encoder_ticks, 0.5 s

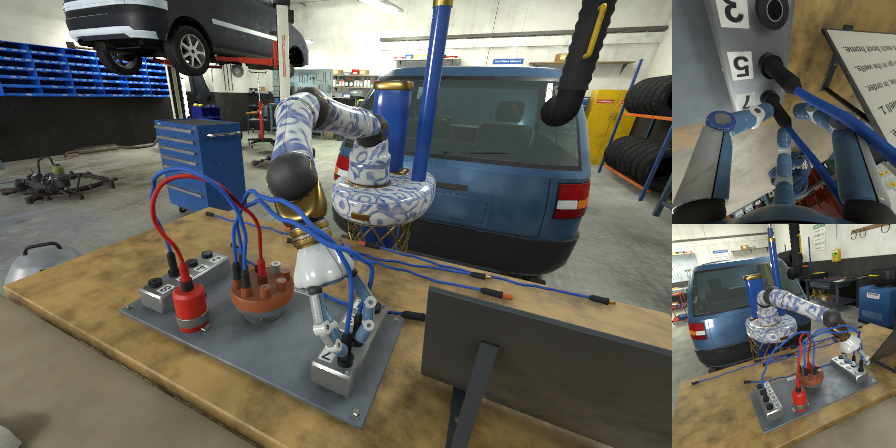R joints 14 74 54 56 -31 50 -44, 720 197 100, 19 46 -87, 41 76 50, 28, tips 0 -22 147, 19 10 146, -19 11 146. Torso joints 583. Base. Camera 1044 318 432, -84 -37 -39, -42 91 3
2209,2885,2658,2682,1699,2614,1546,28,0,-22,147,19,10,146,-19,11,146,583,0,0,2048

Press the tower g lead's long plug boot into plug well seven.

2262,2869,2677,2747,1710,2577,1531,30,0,-23,147,23,12,147,-19,11,146,584,0,0,2048
